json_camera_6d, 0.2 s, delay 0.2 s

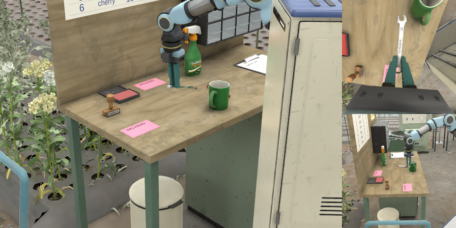R 14 -109 1857, 7 86 50, 76 28 -59, 12. Camera 1695, 0 -90 -43
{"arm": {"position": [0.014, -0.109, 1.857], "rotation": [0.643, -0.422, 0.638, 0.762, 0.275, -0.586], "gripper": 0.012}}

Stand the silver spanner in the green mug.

{"arm": {"position": [0.085, -0.189, 1.852], "rotation": [0.608, 0.005, 0.794, 0.762, 0.274, -0.586], "gripper": 0.000}}
